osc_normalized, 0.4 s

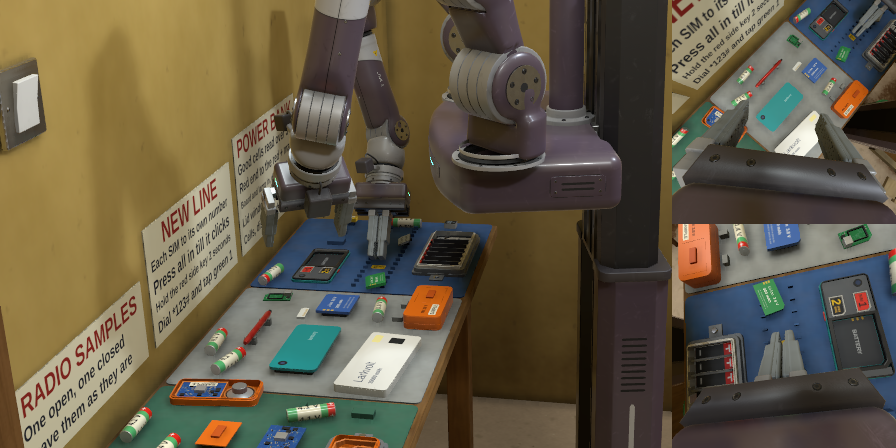R 248 -144 29, 11 58 -81, 98 -21 -1, 6. L 335 238 211, 19 -50 -84, -94 -34 -1, 94. Base. Camera 186 1709 729, 7 -94 -33, -100 -5 -6

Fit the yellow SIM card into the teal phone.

[0.000, 0.005, -0.004, 0.002, 0.003, 0.001, 0.98, 0.000, 0.000, 0.000, 0.000, 0.000, 0.000, -1.00, 0.000, 0.000, 0.000]
